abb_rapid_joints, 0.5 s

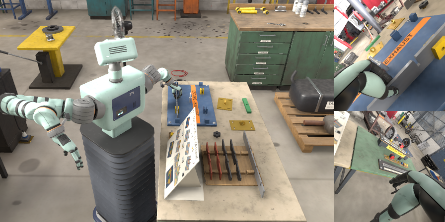R joints 93 147 -72 135 134 -75 33, 255 -430 354, 0 0 -100, 100 0 0, 81, tips 13 -10 103, 18 89 104, 3 90 105. L joints -48 1 75 118 99 -87 -8, -54 561 48, 4 -3 -100, -80 -61 -1, 3, tips 13 -31 105, 17 -47 105, 4 -46 105. Torso joints 317. Base. Camera 1072 -806 1151, -55 61 -57, 74 67 0
T_ROB_R: MoveAbsJ [92.6,146.7,-71.5,135.1,133.9,-74.7,33.4], vmax, fine, tool0;
T_ROB_R: g_MoveTo 80.6;
T_ROB_R: Set_thumb [12.7,-10.4,103.3];
T_ROB_R: Set_index [17.8,89.1,104.2];
T_ROB_R: Set_middle [3.4,89.7,105.3];
T_ROB_L: MoveAbsJ [-48.2,1.0,75.1,117.5,98.7,-86.7,-8.3], vmax, fine, tool0;
T_ROB_L: g_MoveTo 2.9;
T_ROB_L: Set_thumb [12.8,-30.9,105.3];
T_ROB_L: Set_index [16.5,-46.7,105.2];
T_ROB_L: Set_middle [4.2,-46.0,105.2];
Set_torso [316.9];
Set_base [0.0,0.0,0.0];

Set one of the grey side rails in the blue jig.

T_ROB_R: MoveAbsJ [92.6,146.7,-71.8,135.2,133.6,-74.5,33.4], vmax, fine, tool0;
T_ROB_R: Set_thumb [12.7,-10.2,103.3];
T_ROB_R: Set_index [17.8,89.0,104.3];
T_ROB_R: Set_middle [3.4,89.6,105.3];
T_ROB_L: MoveAbsJ [-52.2,3.8,76.1,120.6,102.5,-87.9,-2.9], vmax, fine, tool0;
T_ROB_L: g_MoveTo 18.3;
T_ROB_L: Set_thumb [12.8,-22.0,104.9];
T_ROB_L: Set_index [15.8,-57.1,105.3];
T_ROB_L: Set_middle [4.2,-56.2,105.2];
Set_torso [318.0];
Set_base [0.0,-0.1,0.0];
